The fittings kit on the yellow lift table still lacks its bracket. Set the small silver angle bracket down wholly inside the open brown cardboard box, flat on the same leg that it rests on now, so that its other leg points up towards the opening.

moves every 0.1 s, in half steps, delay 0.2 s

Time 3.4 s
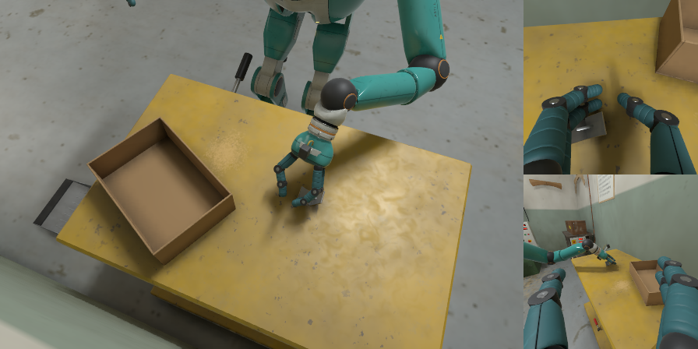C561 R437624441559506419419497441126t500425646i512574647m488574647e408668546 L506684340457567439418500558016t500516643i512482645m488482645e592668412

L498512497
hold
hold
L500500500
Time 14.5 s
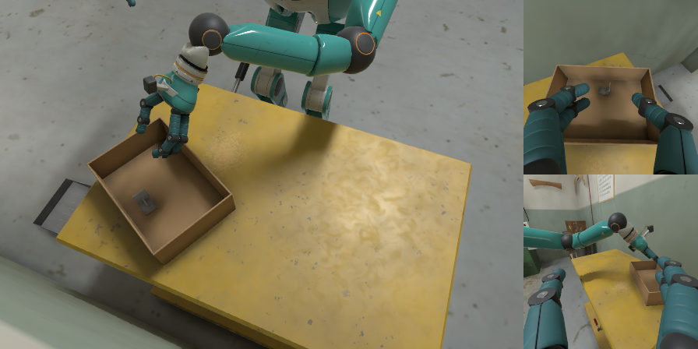C561 R437624441559506419419497441126t500425646i512574647m488574647e408668546 L436651359442567454438500578060t500539646i512462647m488462647e540637398

hold
hold
hold
hold
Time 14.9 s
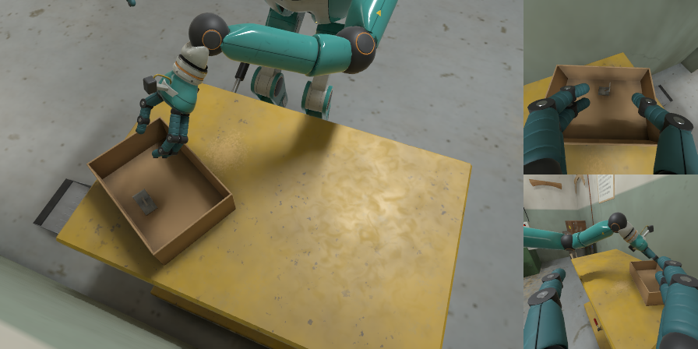C561 R437624441559506419419497441126t500425646i512574647m488574647e408668546 L436651359442567454438500578060t500539646i512462647m488462647e540637398

done
